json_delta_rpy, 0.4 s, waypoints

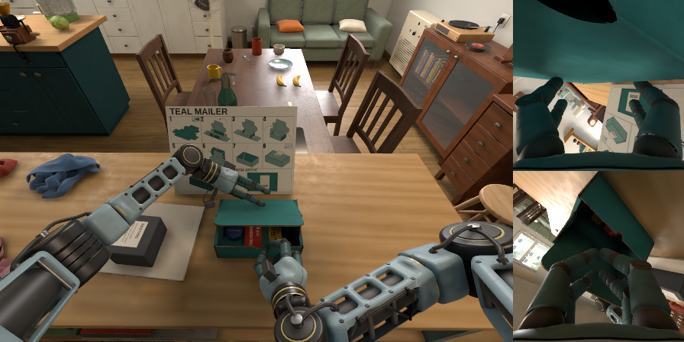R 355 -40 171, 82 9 -57, -44 73 -52, 0, tips 18 -6 131, 19 9 131, -19 7 131, -19 -7 131. L 560 10 110, -1 -77 -64, 62 49 -60, 96, tips 18 56 131, 19 -56 131, -19 -56 131, -19 56 131. Base. Head 0 47. Camera 134 0 671, 68 0 -73, 0 -100 0

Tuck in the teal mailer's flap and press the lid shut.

{"right": {"position": {"x": 1.4, "y": 30.1, "z": 40.1}, "rotation": {"roll": -28.5, "pitch": 14.6, "yaw": 18.9}, "thumb": {"thumb_x": 0.0, "thumb_y": 6.1, "thumb_z": -2.7}, "index": {"index_x": 0.0, "index_y": -7.9, "index_z": -2.2}, "middle": {"middle_x": 0.0, "middle_y": -9.6, "middle_z": -3.9}, "ring": {"ring_x": 0.0, "ring_y": 9.3, "ring_z": -4.0}}, "left": {"position": {"x": 0.0, "y": 0.2, "z": -0.4}, "rotation": {"roll": 0.1, "pitch": -0.2, "yaw": 0.0}, "grip": 0.85, "thumb": {"thumb_x": 0.0, "thumb_y": 0.4, "thumb_z": -0.2}, "index": {"index_x": 0.0, "index_y": 1.0, "index_z": 0.3}, "middle": {"middle_x": 0.0, "middle_y": -0.2, "middle_z": -0.1}, "ring": {"ring_x": 0.0, "ring_y": -0.1, "ring_z": -0.5}}, "base": {"forward": 0.0, "left": 0.1, "turn_left": 0.0}}
